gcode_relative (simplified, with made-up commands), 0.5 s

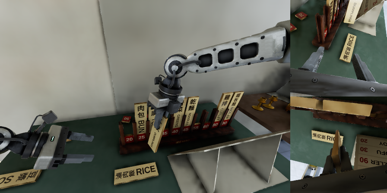R 404 -130 209, -2 19 -98, 33 -92 -19, 10. L 396 115 159, 15 -81 -57, -99 -16 -2, 66. Base. Camera 128 -19 499, 84 -18 -51, -21 -98 0

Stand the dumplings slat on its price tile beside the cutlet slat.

T1 G91 G1 X-9.3 Y-129.2 Z65.3 A-4.0 B-3.3 C24.5 S0.0
T2 G91 G1 X77.9 Y102.0 Z-13.7 A24.4 B1.8 C-0.8 S66.1
